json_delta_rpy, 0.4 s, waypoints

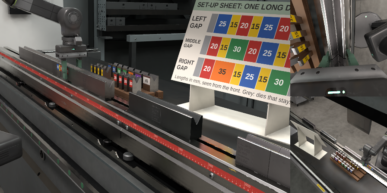R 345 -222 42, 0 -1 -100, -90 43 -1, 46. Base. Camera -744 -1184 339, 84 48 -25, 50 -86 3

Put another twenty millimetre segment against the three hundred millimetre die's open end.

{"arm": {"position": {"x": -0.2, "y": 0.5, "z": 14.4}, "grip": 0.50}}
